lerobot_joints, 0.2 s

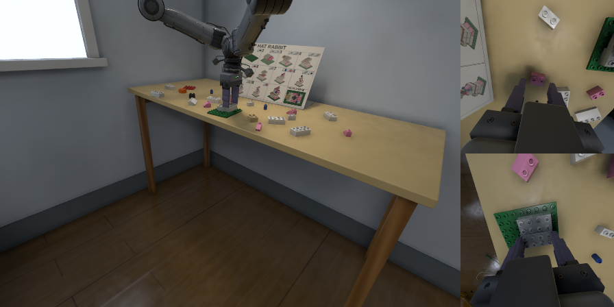R joints -7 17 -51 91 -15 -72 -33, 213 -50 781, 0 0 -100, 98 18 0, 57. L joints 2 6 -32 77 -25 -74 -29, 351 74 787, 0 0 -100, -100 -9 0, 46. Torso joints 614. Base. Camera -490 -669 1026, 67 58 -46, 67 -74 5
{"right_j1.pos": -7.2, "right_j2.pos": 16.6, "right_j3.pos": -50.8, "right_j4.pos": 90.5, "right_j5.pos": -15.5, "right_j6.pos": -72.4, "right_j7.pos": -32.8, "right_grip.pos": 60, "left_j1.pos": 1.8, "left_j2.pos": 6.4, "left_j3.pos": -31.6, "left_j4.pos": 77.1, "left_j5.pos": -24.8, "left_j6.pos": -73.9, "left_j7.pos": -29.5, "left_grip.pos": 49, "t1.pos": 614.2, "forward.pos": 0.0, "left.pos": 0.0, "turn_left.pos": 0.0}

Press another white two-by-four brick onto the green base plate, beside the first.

{"right_j1.pos": -7.9, "right_j2.pos": 16.6, "right_j3.pos": -49.8, "right_j4.pos": 91.6, "right_j5.pos": -16.4, "right_j6.pos": -73.5, "right_j7.pos": -32.9, "right_grip.pos": 50, "left_j1.pos": 1.6, "left_j2.pos": 6.4, "left_j3.pos": -31.4, "left_j4.pos": 77.6, "left_j5.pos": -25.0, "left_j6.pos": -74.3, "left_j7.pos": -29.4, "left_grip.pos": 48, "t1.pos": 612.6, "forward.pos": 0.2, "left.pos": -0.1, "turn_left.pos": 0.0}
